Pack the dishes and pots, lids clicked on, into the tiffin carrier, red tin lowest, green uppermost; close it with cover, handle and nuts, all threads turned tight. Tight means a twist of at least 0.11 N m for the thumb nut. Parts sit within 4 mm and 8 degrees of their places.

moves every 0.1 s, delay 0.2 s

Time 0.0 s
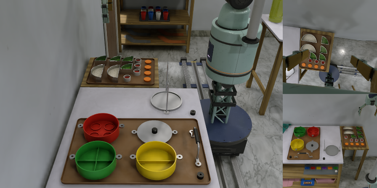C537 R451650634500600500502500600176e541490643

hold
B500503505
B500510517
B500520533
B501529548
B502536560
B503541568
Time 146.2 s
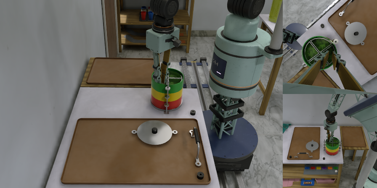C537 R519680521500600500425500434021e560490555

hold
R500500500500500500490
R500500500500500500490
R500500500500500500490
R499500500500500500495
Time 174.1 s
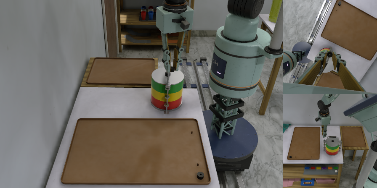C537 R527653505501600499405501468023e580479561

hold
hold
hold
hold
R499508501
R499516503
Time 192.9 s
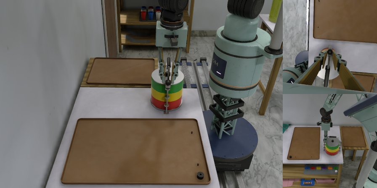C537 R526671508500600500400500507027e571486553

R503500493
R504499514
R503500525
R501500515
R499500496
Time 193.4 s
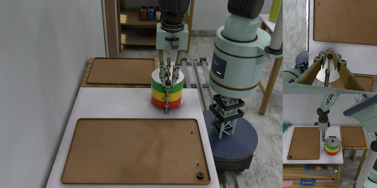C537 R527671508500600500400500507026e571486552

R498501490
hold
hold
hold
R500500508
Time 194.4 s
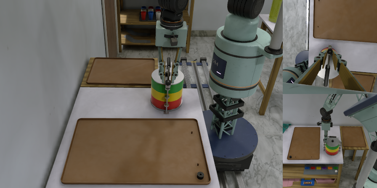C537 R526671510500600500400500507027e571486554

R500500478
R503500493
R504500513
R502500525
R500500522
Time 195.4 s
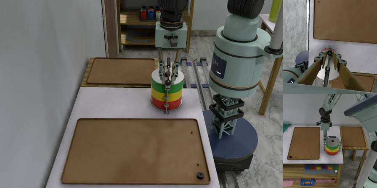C537 R526671505500600500400500507027e570487551

R504500514
R503500526
R500499521
R497500506
R496501487
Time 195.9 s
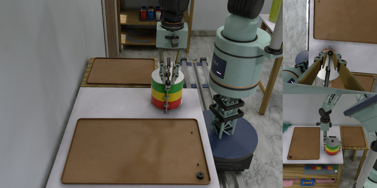C537 R527671510500600499400500507026e571486554

R497500475
R500500478
R503500493
R504500513
R503500526
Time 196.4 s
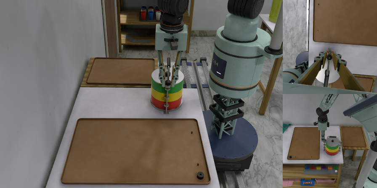C537 R526671503500600501400500507027e571488549

R500499522
R497500507
R496501486
R497500474
R499500478
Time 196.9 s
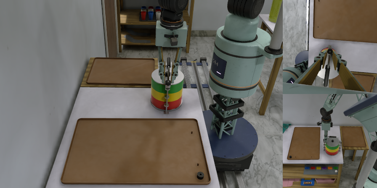C537 R526671508500600500400500507027e571486553

R503500494
R504500514
R503500525
R500500521
R497499506
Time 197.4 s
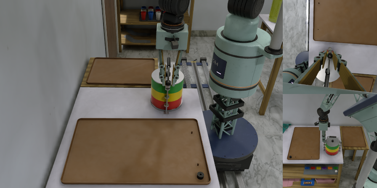C537 R527671506500600500400500507026e571487551

R496500487
R497500475
R499501478
R503501493
R504500513
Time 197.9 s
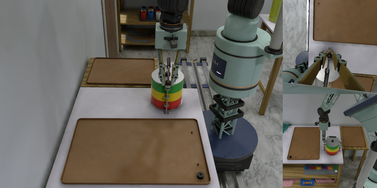C537 R526671503500600501400500507026e571488550

R503499525
R500499522
R497500507
R496501486
R497500474
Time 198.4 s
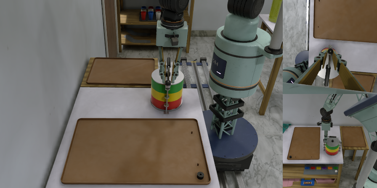C537 R526671510500600499400500507026e571486554

R500500478
R503500494
R504500514
R503500526
R500499521
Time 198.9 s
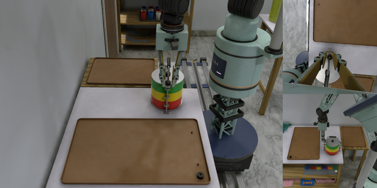C537 R527671505500600501400500507027e571487551

R497500506
R496501486
R497500475
R500500479
R503500493
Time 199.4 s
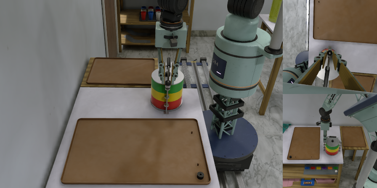C537 R526671505500600500400500507026e571487551

R504500513
R503500525
R501500515
R499500496
R498501490
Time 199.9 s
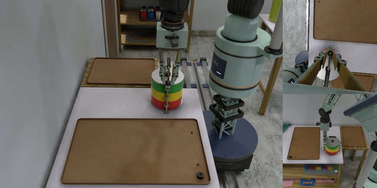C537 R527671509500600499400500507026e571486553

hold
hold
hold
R500500499500493500504
R500500499500485500500
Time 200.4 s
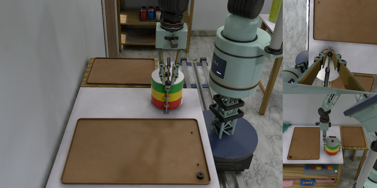C537 R526671507500600500400500507026e571487552

R500500499500477500500
R500500500500472500500
R500500500500469500500
R500500500500470500500
R500500500500481500500
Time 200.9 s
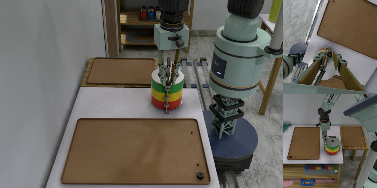C537 R526671506500600500405500470030e571487552

hold
hold
R500500500500501500482
hold
hold
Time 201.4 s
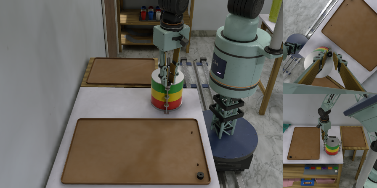C537 R526671506500600500414500449030e571487552

hold
R500500500500502500500
R500500500500513500500
R500500500500525500500
R500500500500531500500
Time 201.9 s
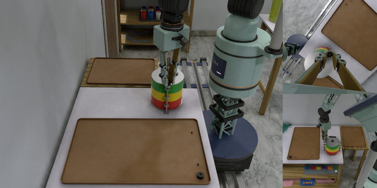C537 R527671506500600500410500456023e571487552

R499500500500532500500
R499500500500532500500
R500500500500530500500
R500500499500519500500
hold
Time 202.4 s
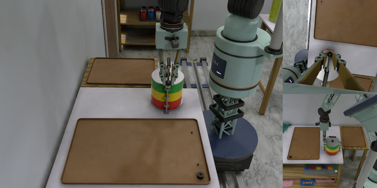C537 R527671506500600500400500507022e571487552

R499500500499502500500
hold
hold
R499500499501513500500
R499499499501526500500
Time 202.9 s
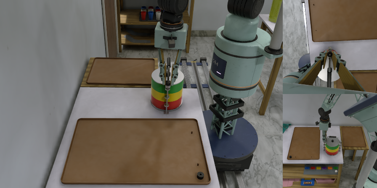C537 R527671506501600500402501519022e571487552

R499500499500532500500
R499500500499530501500
R499499500499520501500
hold
hold
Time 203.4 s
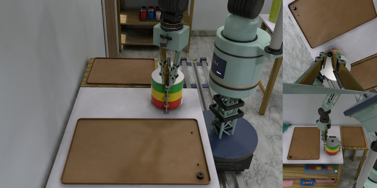C537 R527671506500600500421500561022e571487552

hold
R499499500500500500510
hold
hold
R500500500
hold
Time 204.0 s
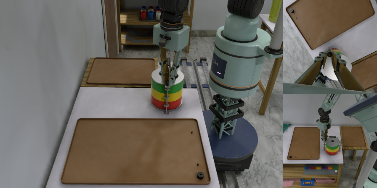C537 R526671506500600500421500562032e571487552

hold
hold
R500487500
R501475497
R505470485500497500500
R508478469500494500500
